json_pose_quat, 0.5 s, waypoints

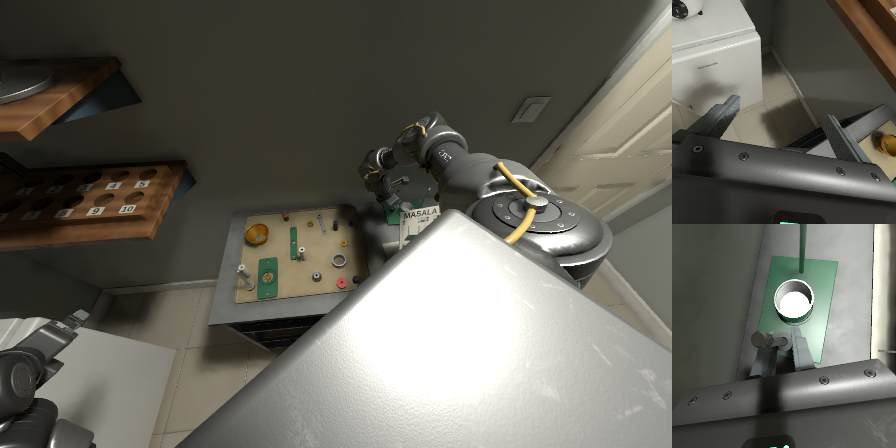R 430 -658 79, -14 -53 -84, -97 25 0, 20. L 512 323 338, 69 21 -69, 29 -96 0, 110. Base. Head -41 54. Camera 106 -48 811, 45 -38 -81, -65 -76 0
{"right": {"position": [0.430, -0.658, 0.079], "rotation": [0.227, 0.589, -0.756, 0.175], "gripper": 0.020}, "left": {"position": [0.512, 0.323, 0.338], "rotation": [0.060, -0.910, -0.136, -0.386], "gripper": 0.110}, "base": [0.000, 0.000, 0.000], "head": [-0.708, 0.939]}

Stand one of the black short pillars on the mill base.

{"right": {"position": [0.430, -0.658, 0.058], "rotation": [0.226, 0.589, -0.756, 0.176], "gripper": 0.010}}
